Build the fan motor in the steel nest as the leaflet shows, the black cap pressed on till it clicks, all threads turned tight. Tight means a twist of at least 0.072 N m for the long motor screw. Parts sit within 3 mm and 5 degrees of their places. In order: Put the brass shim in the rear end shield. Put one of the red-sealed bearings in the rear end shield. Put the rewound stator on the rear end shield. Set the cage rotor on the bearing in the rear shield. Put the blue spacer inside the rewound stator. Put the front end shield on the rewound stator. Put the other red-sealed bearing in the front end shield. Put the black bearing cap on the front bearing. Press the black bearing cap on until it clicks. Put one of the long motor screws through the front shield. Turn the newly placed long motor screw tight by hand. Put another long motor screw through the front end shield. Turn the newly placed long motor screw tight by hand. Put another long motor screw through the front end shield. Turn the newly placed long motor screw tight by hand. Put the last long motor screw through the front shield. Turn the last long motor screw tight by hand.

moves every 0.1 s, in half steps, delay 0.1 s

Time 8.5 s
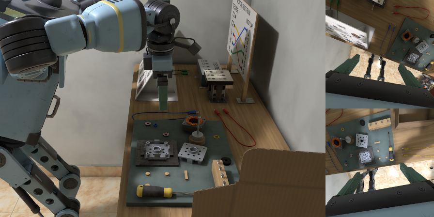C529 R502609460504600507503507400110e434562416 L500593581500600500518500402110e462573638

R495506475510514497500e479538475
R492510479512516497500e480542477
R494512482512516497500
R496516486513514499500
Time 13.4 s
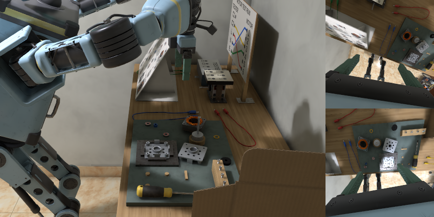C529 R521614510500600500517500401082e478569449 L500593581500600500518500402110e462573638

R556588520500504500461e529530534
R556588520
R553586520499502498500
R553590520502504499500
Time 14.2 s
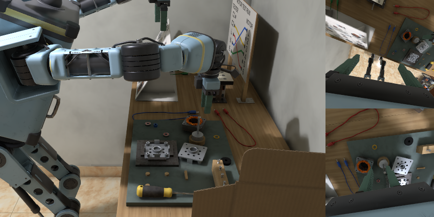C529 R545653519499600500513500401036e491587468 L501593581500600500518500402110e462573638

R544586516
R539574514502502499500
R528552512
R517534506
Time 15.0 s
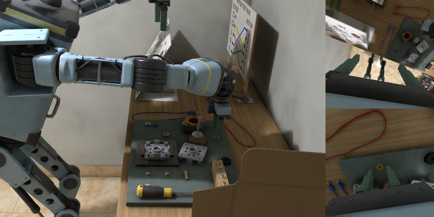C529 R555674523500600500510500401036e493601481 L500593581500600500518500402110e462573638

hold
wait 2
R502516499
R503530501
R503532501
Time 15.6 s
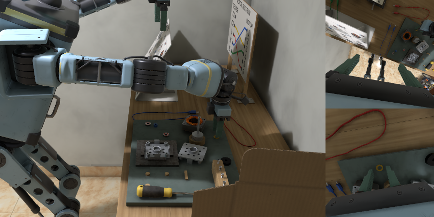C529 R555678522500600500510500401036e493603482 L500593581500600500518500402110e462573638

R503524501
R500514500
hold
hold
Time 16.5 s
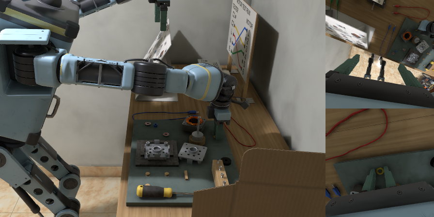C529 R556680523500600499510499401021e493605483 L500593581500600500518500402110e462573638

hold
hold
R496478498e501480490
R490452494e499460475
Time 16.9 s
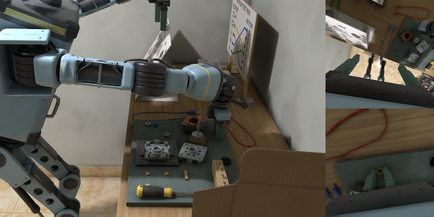C529 R555678522500600499510499401021e493603482 L501593581500600500518500402110e462573638

R477424488e495444452
R460414479e489438434
R455410475e483438431
R454416476e480448438
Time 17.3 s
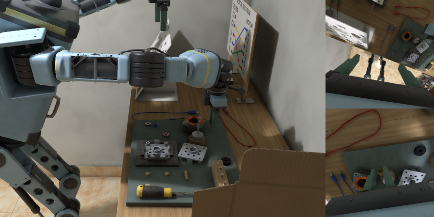C529 R547658518501600499510499401021e491590469 L500593581500600500518500402110e462573638

R455434478e479460445
R451458476501500502500e479468449
R436484466
R419508457
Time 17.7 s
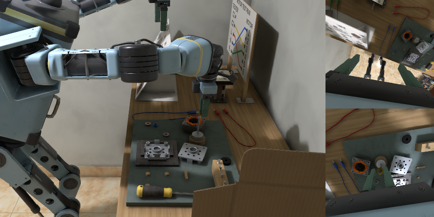C529 R536651513500600500510500401021e486583456 L501593581500600499518500402110e462573638

R413534454
R416546456
R416554457e463518438
R417552458e462514443
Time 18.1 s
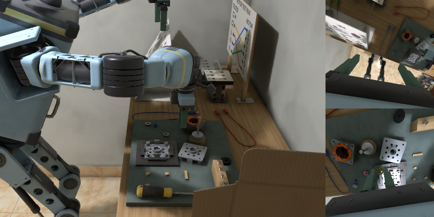C529 R517660503500600500510500401021e478586440 L501593581500600500518500402110e462573638

R424548461
R431544466
R451532476
R469520483
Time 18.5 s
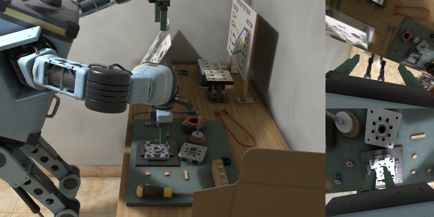C529 R502670495500600500510500401021e470590430 L500593581500600500518500402110e462573638

R486510492
R496504498
hold
hold
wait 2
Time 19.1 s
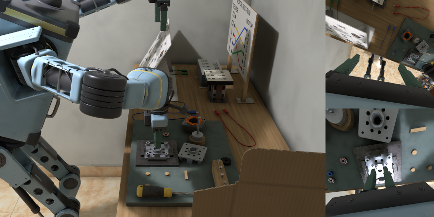C529 R501671495500600500510500401021e469591429 L501593581500600500518500402110e462573638

hold
R500508500
R499516498
R499518498
R500516500
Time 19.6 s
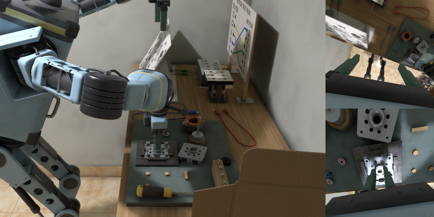C529 R500674494499600500510500401021e470592429 L501593581500600500518500402110e462573638

hold
hold
R500504500
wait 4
R500500500
hold
hold
hold
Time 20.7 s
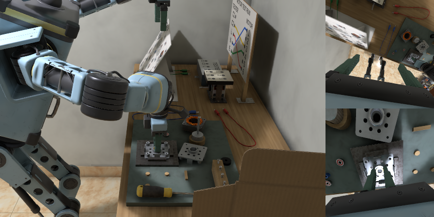C529 R501674494500600500510500401021e470592429 L501593581500600500518500402110e462573638

R500500500500500500508
hold
hold
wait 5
R499482505
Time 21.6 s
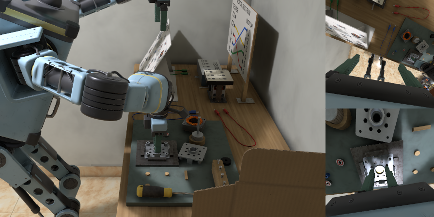C529 R501674494500600500510500401029e470592429 L501593581500600500518500402110e462573638

R496464514500500500509
R492470542
R486486571
R480500593e555490570
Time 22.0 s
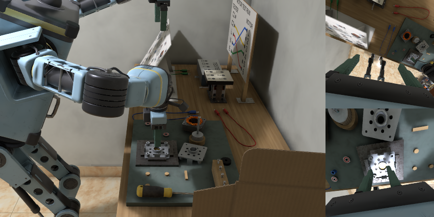C529 R499669501500600500510500401038e474590435 L500593581500600500518500402110e462573638

R479506603e558492582
R480512607e556500590
R478514608e551506598
R478518601e542510596
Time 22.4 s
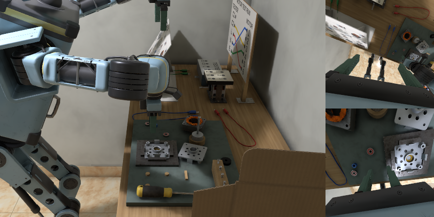C529 R495671523500600499510499401038e487590455 L500593581500600500518500402110e462572638

R482516587e531512584
R486512564e519512561
R492508542e511508538
R495506519e505504516
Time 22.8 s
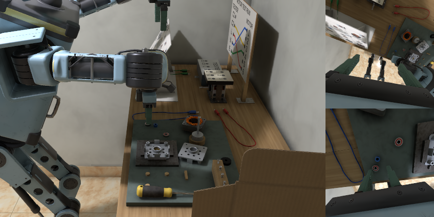C529 R492674540500600499510499401038e492592469 L501593581500600500518500402110e462573638

hold
hold
hold
hold
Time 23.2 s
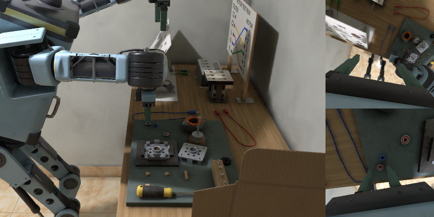C529 R491674542500600499510499401038e492592470 L500593581500600500518500402110e462573638

hold
hold
R502514499
R502526496
R501526497
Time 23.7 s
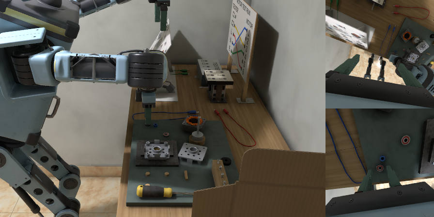C529 R492678541500600499510499401038e492594470 L501593581500600500518500402110e462573638

R502518499
R500510500
R500504500
hold
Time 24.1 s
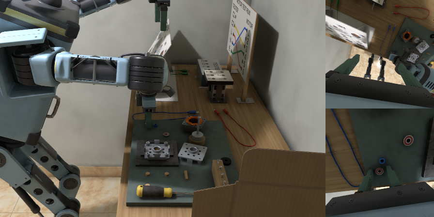C529 R492680541500600499510499401038e492596470 L500593581500600500518500402110e462573638

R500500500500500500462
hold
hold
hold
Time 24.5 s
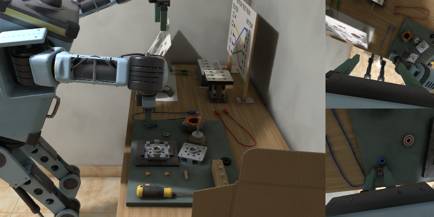C529 R492679541500600499510499401021e492596470 L501593581500600500518500402110e462573638

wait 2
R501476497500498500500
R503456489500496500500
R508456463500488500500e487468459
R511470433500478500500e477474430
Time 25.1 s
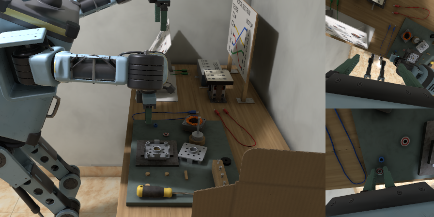C529 R492673539500600500513500401021e490591465 L501593581500600500518500402110e462573638

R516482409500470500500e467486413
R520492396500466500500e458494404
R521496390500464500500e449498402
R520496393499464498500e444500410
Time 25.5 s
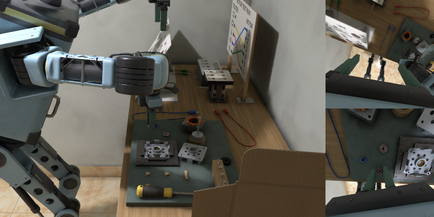C529 R496670516500600501539500408021e481589445 L501593581500600500518500402110e462573638

R519498398497466499500
R519500410497470499500
R513510435498478501500
R509512460500486500500
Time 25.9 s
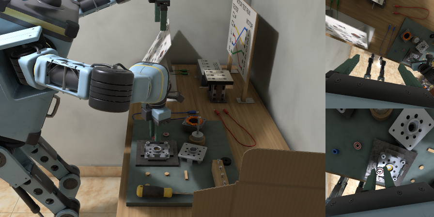C529 R499670498500600500557500418021e470591430 L500593581500600500518500402110e462573638

R503508482
R501502495499498498500
hold
hold
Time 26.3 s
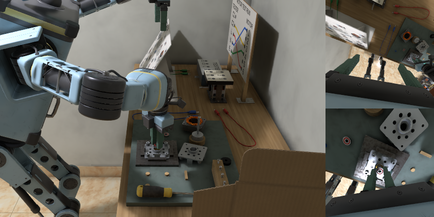C529 R500671494500600500560500420021e469591428 L501593581500600500518500402110e462573638

hold
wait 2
R501506502
R501512502
R501514502
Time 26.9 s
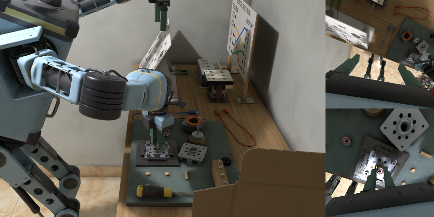C529 R500672494501600500560499420021e469592429 L500593581500600500518500402110e462573638

R500510500
R498508501
R498508501
hold
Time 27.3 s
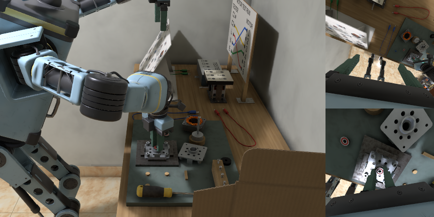C529 R500674495501600500560499420021e470593429 L500593581500600500518500402110e462573638

hold
R500500500
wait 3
R500500500500500500510
R500500500500500500509
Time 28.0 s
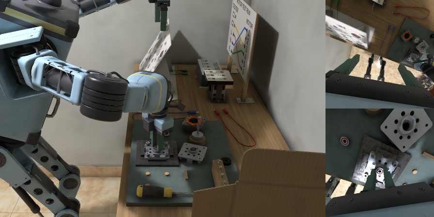C529 R500674495501600500560499420021e470593429 L500593581500600500518500402110e462573638

hold
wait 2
R500498500
R500496500
R500492500
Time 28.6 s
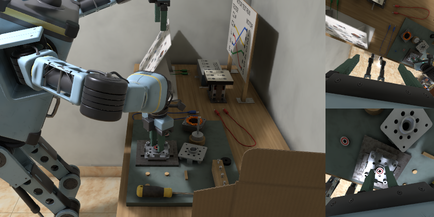C529 R500673495501600500560499420030e470593429 L501593581500600500518500402110e462573638

R500490500501500502500
hold
hold
R502500499500500500471
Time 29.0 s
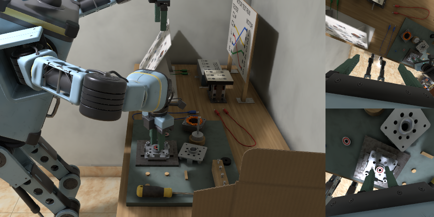C529 R500672495500600500560500420030e469592429 L501593581500600500518500402110e462573638

hold
hold
hold
hold
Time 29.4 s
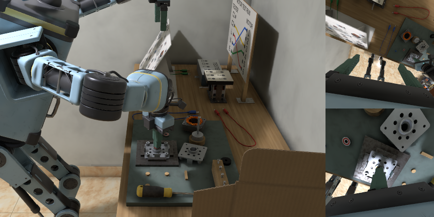C529 R501672494500600500560500420000e469592429 L501593581500600500518500402110e462573638

R500506500
R499512498
R499516498
R498520497
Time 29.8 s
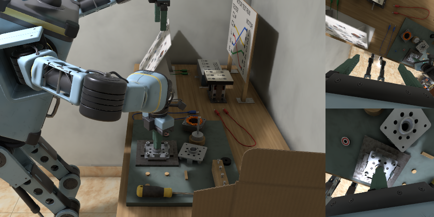C529 R501673494500600500560500420000e469593429 L500593581500600500518500402110e462572638

R498528497
R498532497
R497530495
hold
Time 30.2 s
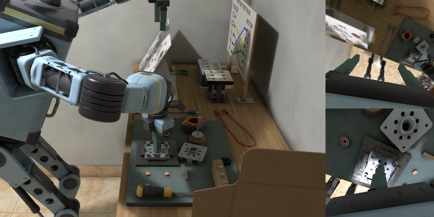C529 R501674494501600501560500420000e469593429 L500593581500600500518500402110e462573638

hold
R498500497
R501476502498498501540
R519446521500490500540e513472518
R535432544500484500540
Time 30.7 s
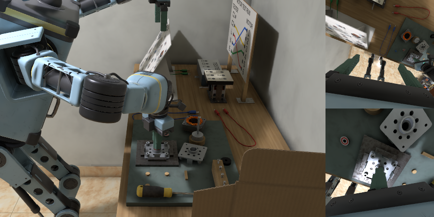C529 R501671495500600500562500421006e470591430 L501593581500600500518500402110e462572638

R549436564500478500540
R556448571498474501540
R563448575500474500540
R564450576500472500540e543474577
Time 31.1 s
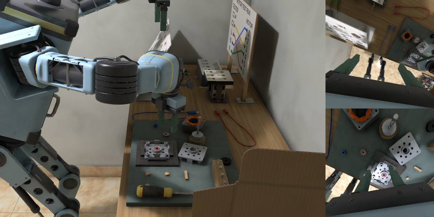C529 R513657509500600500574500433064e480585444 L501593581500600500518500402110e462572638

R560464574500474500500e540484579
R558480570500474500500e535494579
R551514563500478500500
R544550555501480497500
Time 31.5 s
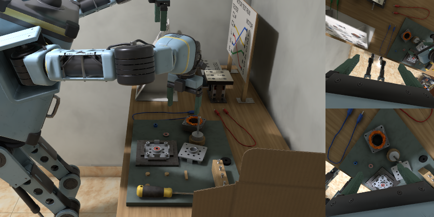C529 R526651525499600500586500449096e488584462 L500592581500600500518500402110e462572638

R540572548501482497500
R537568543500484500500
R528554532500488500500
R517534520501494497500
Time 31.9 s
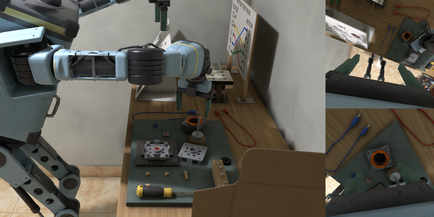C529 R534664535499600499592501461096e492593474 L501593581500600500518500402110e462572638

R508516509
R503506501500498500500
hold
hold
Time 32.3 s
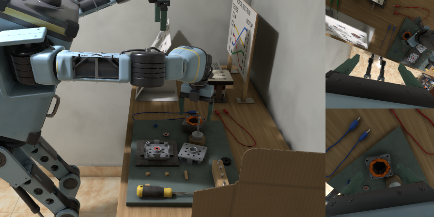C529 R536667537500600500593500463096e493594476 L500593581500600500518500402110e462572638

hold
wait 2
R500520500e499500503
R498538501500502500500e500512504
R498540501
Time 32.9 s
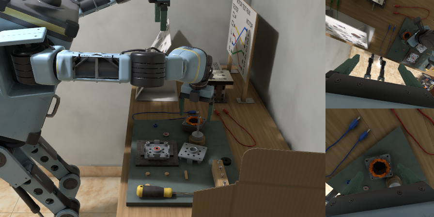C529 R536670537500600500593500463096e493596477 L500593581500600500518500402110e462572638

R500534500
R500520500
hold
hold
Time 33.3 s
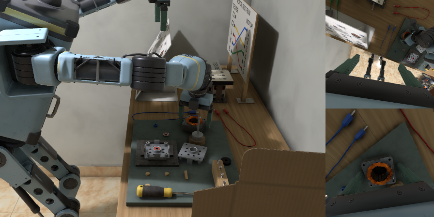C529 R536676537500600500593500463096e493598477 L501593581500600500518500402110e462572638

R499500498500500500460
R500500500500500500460
R500500500500500500460
R500500500500500500460
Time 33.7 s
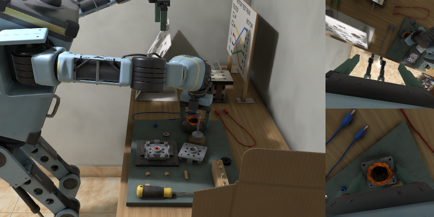C529 R536676537500600500593500463076e493598477 L501593581500600500518500402110e462572638

R500500500500500500490
R500500500500500500490
R500500500500500500490
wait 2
R497476495500498500500
R492450491
R488418484502496499500
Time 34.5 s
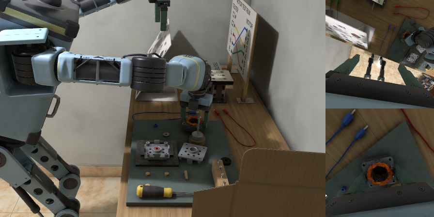C529 R535672536500600500593500464076e493596475 L501593581500600500518500402110e462573638

R480400477500494500500e488440460
R478398474500492500500e485438458
R478410474500492500500
R476436470500492500500
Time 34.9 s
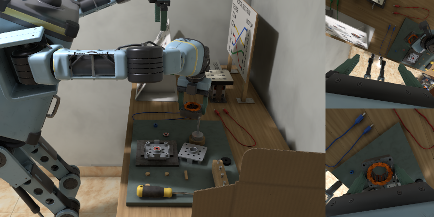C529 R531654531500600500595500468076e490585466 L501593581500600500518500402110e462573638

R471462466500490500500
R459498450500486500500
R448524435500482500500e472504428
R440538426500482500500
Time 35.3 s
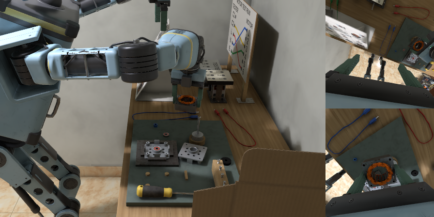C529 R521651520500600500598500479076e485584453 L501593581500600499518500402110e462573638

R438538427500482500500
R438540427500480500500
R439540429500480500500
R444538433498482501500e454516441
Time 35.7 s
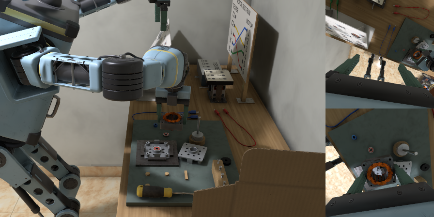C529 R510660505500600501600500492076e475589436 L501593581500600500518500402110e462573638

R452534442498484501500
R470528464500490500500
R483526482
R497510495500498500500
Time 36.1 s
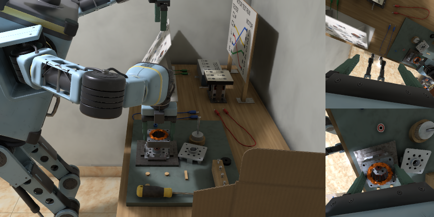C529 R501668495500600500600500501076e468592428 L501593581500600500518500402110e462572638

hold
hold
hold
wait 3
R500504500
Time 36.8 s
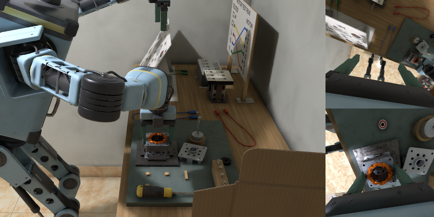C529 R501669495500600500600500502076e468592428 L501593581500600500518500402110e462572638

R499510498500502500500
R499512498
R500508500
R500504500
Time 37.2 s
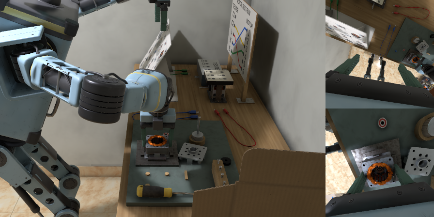C529 R500672494500600500600500501076e469593428 L501593581500600500518500402110e462572638

hold
hold
R500496500500500500500
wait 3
R500500500500500500514
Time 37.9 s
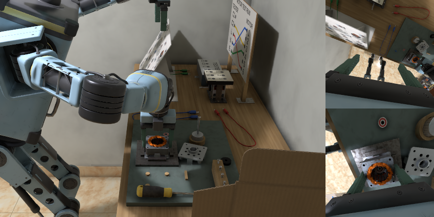C529 R500672494499600500600501501076e469593428 L501593581500600500518500402110e462572638

hold
hold
hold
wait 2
R500482500499500498500
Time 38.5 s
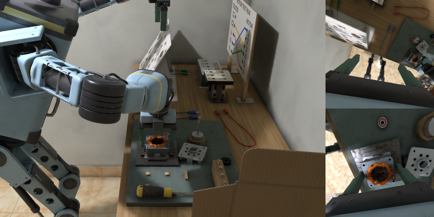C529 R500672494499600500600501501090e469594428 L501593581500600500518500402110e462572638

R500460500
R503438501
R510430506500500500460
R532440518500500500460
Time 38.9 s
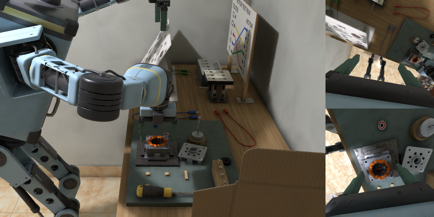C529 R501660495500600500600500501086e468590427 L500593581500600500518500402110e462572638

R555458530500500500460e533478536
R572474539500500500460e542476552
R579482544500500500473
R584484548
